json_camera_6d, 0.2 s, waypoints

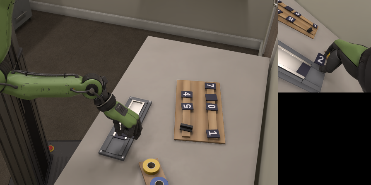R -36 141 1168, 2 78 63, 95 18 -25, 26, tips 15 18 124, 15 74 125, 6 44 65, -10 41 58. Base. Camera 946, -1 -76 -65
{"arm": {"position": [-0.036, 0.141, 1.168], "rotation": [0.307, -0.600, 0.739, 0.951, 0.180, -0.250], "gripper": 0.026, "thumb": [0.015, 0.018, 0.124], "index": [0.015, 0.074, 0.125], "middle": [0.006, 0.044, 0.065], "ring": [-0.010, 0.041, 0.058]}, "base": [0.000, 0.000, 0.000]}

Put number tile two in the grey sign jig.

{"arm": {"position": [-0.077, 0.162, 1.152], "rotation": [0.332, -0.595, 0.732, 0.943, 0.196, -0.269], "gripper": 0.011, "thumb": [0.015, 0.025, 0.123], "index": [0.015, 0.067, 0.125], "middle": [0.006, 0.044, 0.065], "ring": [-0.010, 0.041, 0.058]}, "base": [0.000, 0.000, 0.000]}
